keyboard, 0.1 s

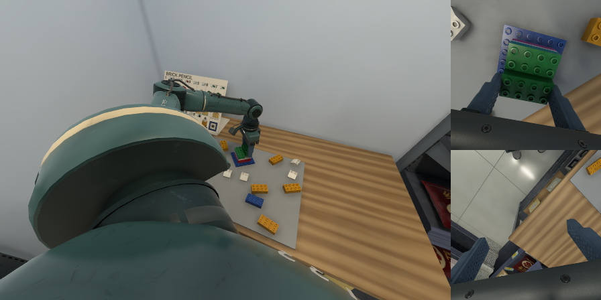R 326 185 -14, 0 100 0, -50 0 87, 110. L 102 506 543, 0 100 0, -25 0 97, 63. Base. Head 60 43. Camera 573, 0 69 73, 100 0 0

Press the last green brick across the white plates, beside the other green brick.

L> x10
